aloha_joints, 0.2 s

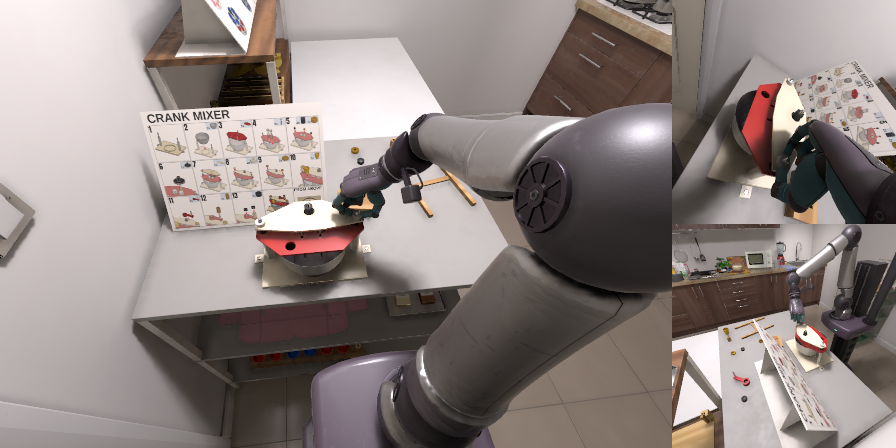R joints 28 9 19 111 39 62 -103, 426 51 135, 0 0 -100, 27 96 0, 9, tips 18 30 107, 18 63 108, 6 45 63, -10 43 56, -22 42 51. Torso joints 614. Base. Camera 16 145 633, 62 -7 -78, -11 -99 0
[0.489, 0.153, 0.340, 1.943, 0.683, 1.081, -1.794, 0.10, 0.018, 0.030, 0.107, 0.018, 0.063, 0.108, 0.006, 0.045, 0.063, -0.010, 0.043, 0.056, -0.022, 0.042, 0.051, 0.614, 0.000, 0.000, 0.000]

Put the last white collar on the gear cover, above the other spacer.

[0.489, 0.153, 0.340, 1.943, 0.683, 1.080, -1.794, 0.17, 0.018, 0.025, 0.106, 0.018, 0.069, 0.108, 0.006, 0.044, 0.070, -0.010, 0.039, 0.060, -0.021, 0.039, 0.054, 0.614, 0.000, 0.000, 0.000]
